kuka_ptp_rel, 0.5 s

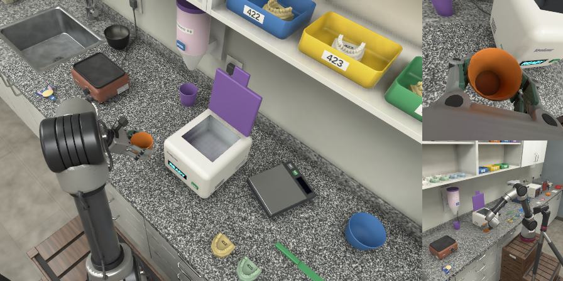R joints -61 18 116 118 -60 124, 612 233 105, 70 -30 -65, -39 -92 0, 73. Camera 216 -355 1073, 49 36 -80, 68 -73 9

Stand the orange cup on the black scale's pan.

PTP_REL {A1 2.52, A2 -16.45, A3 5.41, A4 5.13, A5 -6.13, A6 -10.46}
GRIP(68.1)
